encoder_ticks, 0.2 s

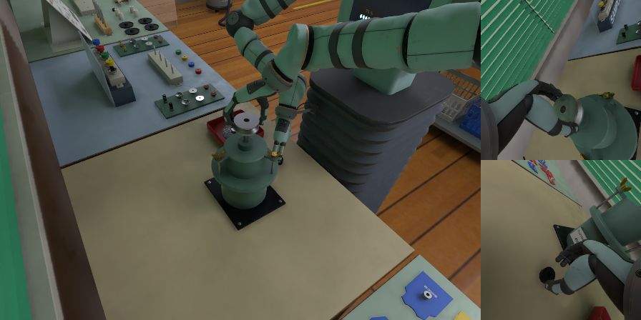R joints 45 39 -91 118 25 -74 96, 300 -45 40, 0 0 -100, 83 55 0, 38, tips 13 14 105, 20 64 105, 5 65 105. L joints 98 42 -98 109 72 -58 91, 460 0 267, 0 0 -100, -86 51 0, 51, tips 13 -9 105, 20 -73 105, 5 -73 105. Torso joints 358. Base. Camera 761 421 686, -38 -57 -73, -84 54 2
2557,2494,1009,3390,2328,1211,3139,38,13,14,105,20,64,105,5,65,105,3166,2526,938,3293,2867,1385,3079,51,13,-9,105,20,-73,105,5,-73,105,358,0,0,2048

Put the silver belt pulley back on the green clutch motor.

2557,2494,1009,3390,2328,1210,3140,38,13,14,105,20,64,105,5,64,105,3146,2522,935,3288,2842,1390,3083,36,15,-30,102,19,-61,104,5,-62,103,358,0,0,2048
